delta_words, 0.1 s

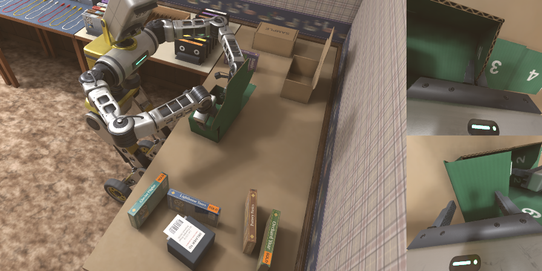R 60 880 872, 19 90 39, 41 -44 80, 90. L 160 969 1078, -15 99 8, 48 0 88, 3. Base. Camera 1009, 3 75 66, 100 -4 0

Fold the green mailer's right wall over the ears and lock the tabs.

R right 13 down 10 away 25 tipnear 6 tipleft 3 open 1 L left 3 down 13 away 2 tipaway 1 tipleft 2 close 3 B500500500
